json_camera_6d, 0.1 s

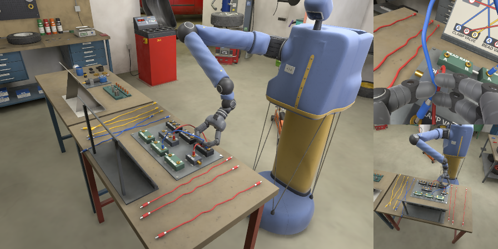R 74 99 1287, -56 79 -23, -80 -46 38, 0, tips 0 -12 158, 15 7 160, -15 5 160. Base. Camera 830, 1 -86 -51
{"arm": {"position": [0.074, 0.099, 1.287], "rotation": [-0.191, -0.401, -0.896, -0.804, -0.460, 0.377], "gripper": 0.000, "thumb": [0.000, -0.012, 0.158], "index": [0.015, 0.007, 0.160], "middle": [-0.015, 0.005, 0.160]}, "base": [0.000, 0.000, 0.000]}

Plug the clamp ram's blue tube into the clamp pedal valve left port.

{"arm": {"position": [0.075, 0.103, 1.290], "rotation": [-0.191, -0.399, -0.897, -0.805, -0.460, 0.376], "gripper": 0.000, "thumb": [0.000, -0.002, 0.153], "index": [0.015, -0.002, 0.155], "middle": [-0.015, -0.001, 0.156]}, "base": [0.000, 0.000, 0.000]}
